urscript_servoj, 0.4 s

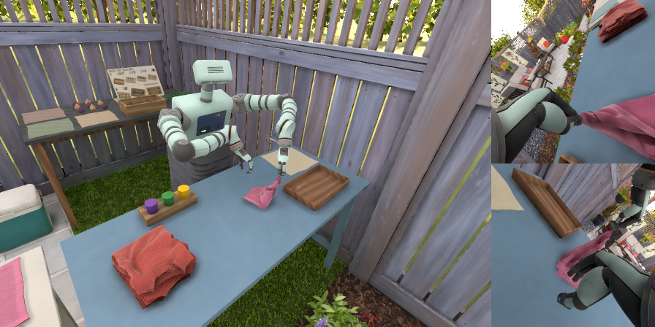R joints 95 41 -75 127 85 -113 134, 449 -4 89, 0 0 -100, 99 16 0, 32, tips 12 17 104, 18 61 105, 3 61 105. L joints 114 45 -88 77 112 -56 31, 654 18 173, 0 0 -100, -74 68 0, 0, tips 9 -45 100, 15 -40 103, 2 -46 106. Torso joints 142. Base. Camera 1219 -703 775, -63 57 -53, 65 76 4
servoj([1.6627, 0.7143, -1.3152, 2.2206, 1.4800, -1.9681, 2.3358]) # right
rq_move(154) # right
set_thumb([0.012, 0.017, 0.104]) # right
set_index([0.018, 0.061, 0.105]) # right
set_middle([0.003, 0.061, 0.105]) # right
servoj([1.9865, 0.7804, -1.5411, 1.3360, 1.9486, -0.9803, 0.5333]) # left
rq_move(255) # left
set_thumb([0.009, -0.045, 0.100]) # left
set_index([0.015, -0.040, 0.103]) # left
set_middle([0.002, -0.046, 0.106]) # left
set_torso([0.142])
set_base([0.000, 0.000, 0.0000])

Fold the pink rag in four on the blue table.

servoj([1.6580, 0.7390, -1.2995, 2.2401, 1.4824, -1.9512, 2.2973]) # right
rq_move(158) # right
set_thumb([0.013, 0.018, 0.104]) # right
servoj([2.0552, 0.8195, -1.5150, 1.3752, 2.0154, -1.0667, 0.5749]) # left
set_thumb([0.015, -0.056, 0.094]) # left
set_index([0.016, -0.031, 0.099]) # left
set_middle([0.004, -0.037, 0.101]) # left
set_base([0.000, 0.000, 0.0001])
